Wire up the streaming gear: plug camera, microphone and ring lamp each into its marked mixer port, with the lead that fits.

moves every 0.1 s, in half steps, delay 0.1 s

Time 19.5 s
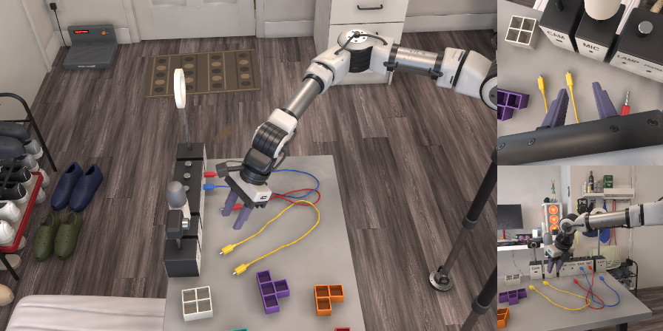C546 R476740431458587472444500583040e555679518

R503508483
hold
R500500500
hold
R500502500500500498484
R496516499e499520496
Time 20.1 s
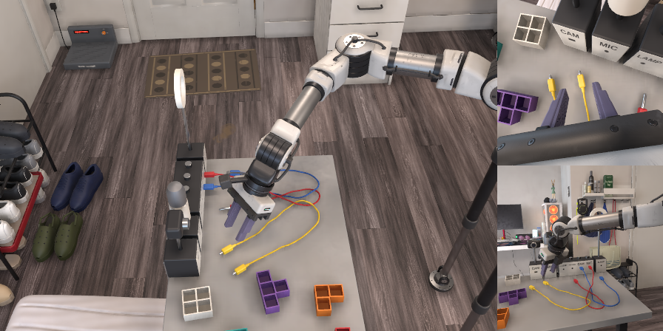C546 R477742428458586472444500583040e555679516

R489534494500502500500e496526487
R484548491
R482552489
R486544490
R488532492
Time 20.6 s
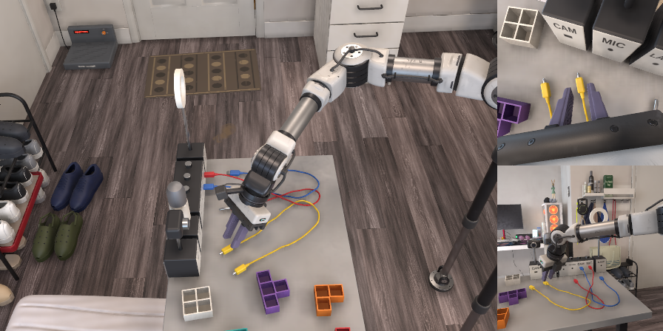C546 R474752426459587473445500583024e553686511

R493518495
R498508498
hold
hold
hold
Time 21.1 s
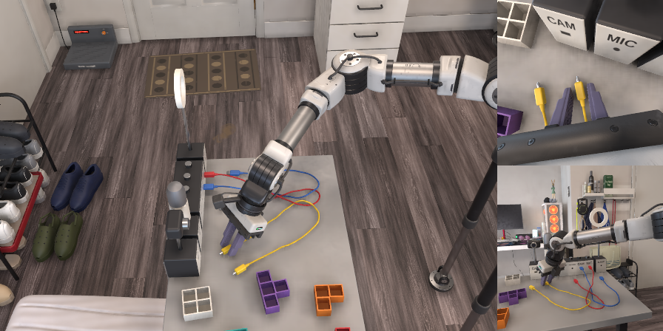C546 R473755425458587473445500583024e553688510

R500500500500500500476
hold
hold
hold
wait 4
R499490504500506500500
